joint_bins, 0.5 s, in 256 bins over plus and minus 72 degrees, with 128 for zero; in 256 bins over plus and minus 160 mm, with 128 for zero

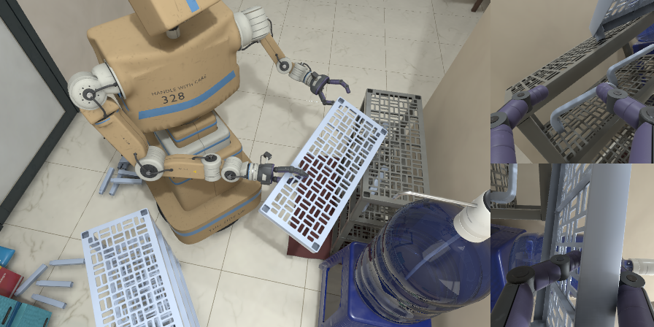R joints 35 -8 -64 69 13 -2 20, 498 183 662, 67 75 1, 0 -1 100, 0, tips 0 4 139, 0 16 149. L joints -46 28 18 92 28 37 115, 263 584 613, 98 20 4, 20 -88 -42, 50, tips 0 33 146, 0 -33 147. Torso joints 233. Camera 872 -267 1588, -47 29 -83, 54 84 -1

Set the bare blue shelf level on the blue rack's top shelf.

128 128 128 129 128 128 128 0 128 128 128 128 128 128 115 148 133 131 131 142 124 103 128 128 128 128 128 128 127
